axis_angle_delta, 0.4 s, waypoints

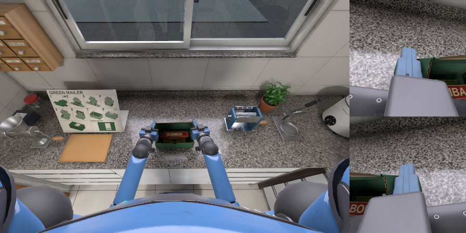R 534 -123 152, 91 21 -36, 20 -98 -7, 0. L 529 116 152, 92 -17 -36, -16 -98 7, 0. Base. Head -1 56. Camera 100 -1 850, 57 -1 -82, -1 -100 0

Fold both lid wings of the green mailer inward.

right position: -1.5 0.0 -2.0; rotation: 0.37 0.06 0.93 11.4; gripper: 0.0
left position: -1.5 -0.5 -2.0; rotation: -0.37 0.07 -0.93 11.3
base: 0.0 0.0 0.0
